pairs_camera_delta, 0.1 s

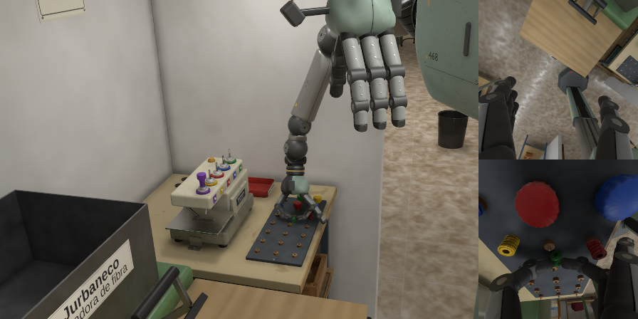R 179 197 1605, -1 100 2, 94 2 -33, 11, tips 0 -17 129, 23 94 136, 0 11 130, -23 97 134. L 151 -77 642, 7 92 37, -16 -36 92, 126, tips 0 76 145, 23 -74 147, 0 -74 147, -23 -74 147. Base. Camera 803, -7 -92 -37

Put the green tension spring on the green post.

R: position x=+0 y=-4 z=-1 grip=-11 thumb thumb_x=+0 thumb_y=+3 thumb_z=-1 index index_x=+0 index_y=-2 index_z=+2 middle middle_x=+0 middle_y=-4 middle_z=-2 ring ring_x=+0 ring_y=-6 ring_z=+5 | L: position x=+0 y=+0 z=+0 rotation rx=+0.0 ry=+0.0 rz=+0.1 | base forward=+0 left=+0 turn_left=+0.0
